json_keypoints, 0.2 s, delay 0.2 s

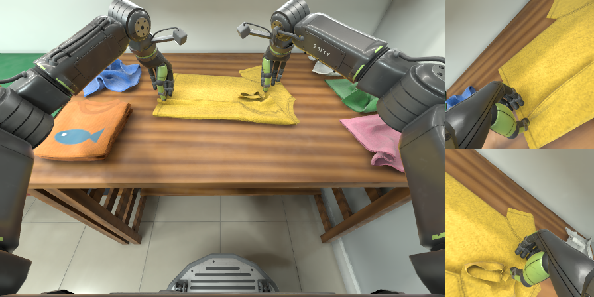R 655 -142 35, -17 2 -98, 98 -11 -17, 26, tips 15 26 124, 21 67 125, 4 67 125, -12 68 122, -28 70 109. L 608 179 33, -29 4 -96, -95 10 29, 26, tips 15 -26 124, 21 -67 125, 4 -67 125, -12 -68 121, -28 -70 109. Base. Head 0 52. Camera 99 0 400, 62 0 -78, 0 -100 0
{"right": {"points": [675.3, -143.7, 153.6, 631.8, -139.4, 39.5, 677.3, -144.2, 31.4], "thumb": [15.2, 25.9, 124.2], "index": [21.3, 67.4, 125.2], "middle": [4.3, 67.4, 125.1], "ring": [-12.3, 67.9, 121.6], "little": [-27.5, 69.8, 109.0]}, "left": {"points": [643.1, 174.8, 147.7, 586.1, 181.4, 39.8, 630.1, 176.9, 26.2], "thumb": [15.3, -26.1, 123.9], "index": [21.1, -67.3, 125.0], "middle": [4.1, -67.4, 125.3], "ring": [-12.3, -67.6, 121.5], "little": [-27.6, -70.3, 109.4]}, "base": [0.0, 0.0, 0.000], "head": [-0.001, 0.899]}

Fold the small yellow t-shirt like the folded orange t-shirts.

{"right": {"points": [681.6, -145.3, 156.7, 651.0, -141.8, 38.4, 697.3, -146.8, 35.5], "thumb": [15.4, 26.2, 124.3], "index": [21.5, 67.5, 125.7], "middle": [4.3, 67.3, 125.1], "ring": [-12.3, 68.3, 121.6], "little": [-27.3, 69.4, 108.9]}, "left": {"points": [654.4, 173.8, 151.8, 611.9, 178.6, 37.4, 657.3, 173.9, 29.6], "thumb": [15.2, -26.2, 123.9], "index": [21.0, -67.2, 125.0], "middle": [4.2, -68.1, 125.1], "ring": [-12.3, -67.7, 121.5], "little": [-27.5, -70.3, 109.4]}, "base": [0.1, -0.1, 0.000], "head": [0.001, 0.899]}
